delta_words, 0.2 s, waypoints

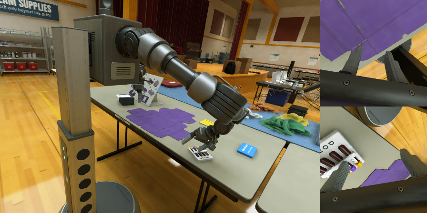R 215 455 729, -48 80 36, -88 -43 -21, 100. L -107 369 1139, 9 99 -8, -4 -8 -100, 44. Base. Camera 1319, 4 33 94, 99 -11 0

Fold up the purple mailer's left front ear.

R left 27 down 8 away 64 tipaway 5 ccw 13 tipright 2 L left 25 down 27 away 8 tipnear 1 ccw 16 tipleft 2 B500500500
